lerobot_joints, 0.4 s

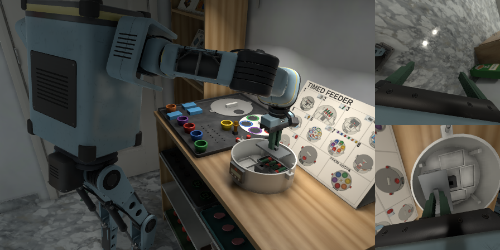R joints 73 98 -85 106 86 -66 -56, 290 -574 907, -1 -1 -100, -91 42 1, 11. L joints 30 18 -119 36 -91 45 -122, -17 321 458, -62 17 -76, -26 87 41, 110. Torso joints 494. Base. Camera -585 -829 1454, 71 52 -47, 58 -81 -1
{"right_j1.pos": 73.2, "right_j2.pos": 97.5, "right_j3.pos": -85.2, "right_j4.pos": 105.7, "right_j5.pos": 86.3, "right_j6.pos": -65.7, "right_j7.pos": -56.1, "right_grip.pos": 10, "left_j1.pos": 29.6, "left_j2.pos": 18.4, "left_j3.pos": -118.9, "left_j4.pos": 36.2, "left_j5.pos": -91.2, "left_j6.pos": 44.9, "left_j7.pos": -121.6, "left_grip.pos": 100, "t1.pos": 494.4, "forward.pos": 0.0, "left.pos": 0.0, "turn_left.pos": 0.0}

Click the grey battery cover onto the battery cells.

{"right_j1.pos": 69.0, "right_j2.pos": 93.4, "right_j3.pos": -88.5, "right_j4.pos": 101.7, "right_j5.pos": 83.8, "right_j6.pos": -58.8, "right_j7.pos": -55.0, "right_grip.pos": 6, "left_j1.pos": 29.6, "left_j2.pos": 18.4, "left_j3.pos": -118.9, "left_j4.pos": 36.2, "left_j5.pos": -91.2, "left_j6.pos": 44.9, "left_j7.pos": -121.6, "left_grip.pos": 100, "t1.pos": 494.4, "forward.pos": 0.0, "left.pos": 0.0, "turn_left.pos": 0.0}
